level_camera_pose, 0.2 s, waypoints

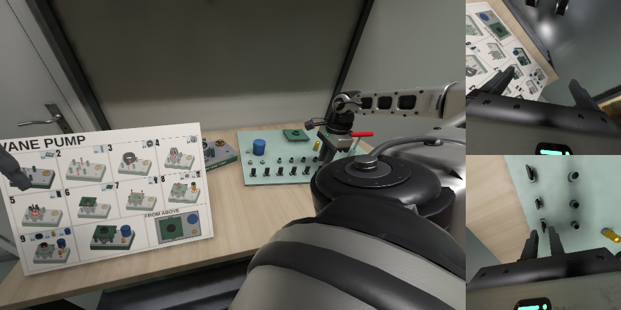R 325 363 465, 0 100 0, -6 0 100, 22. L -309 149 104, 0 100 0, -61 0 -79, 110. Base. Head -52 36. Camera 438, 0 59 81, 100 0 0
R581591366500600500494500600022 L423537276500600500439500421110 B500500500 E500500

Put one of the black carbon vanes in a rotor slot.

R581595366500600500494500600022
